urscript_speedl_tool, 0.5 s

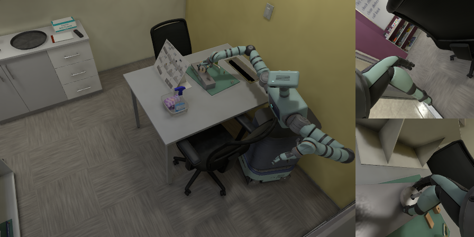R 253 1356 1763, 1 100 0, -87 1 50, 49, tips 11 10 104, 20 71 105, 5 72 105. L 650 1265 762, 0 100 0, 99 0 16, 81, tips 13 10 103, 18 -89 104, 3 -89 105. Base. Camera 1440, 2 75 66, 100 -2 0

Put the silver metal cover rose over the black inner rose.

speedl(in_tool([0.002, 0.004, 0.000, 0.00, 0.00, 1.92]), a=5) # right
rq_move(147) # right
set_thumb([0.000, 0.000, 0.000]) # right
set_index([0.000, 0.000, 0.000]) # right
set_middle([0.000, -0.003, -0.001]) # right
speedl(in_tool([0.000, 0.000, 0.000, 0.00, 0.00, 0.00]), a=5) # left
rq_move(0) # left
set_thumb([0.000, 0.000, 0.000]) # left
set_index([0.000, 0.000, 0.000]) # left
set_middle([0.000, 0.000, 0.000]) # left
set_base([0.000, 0.000, 0.000])
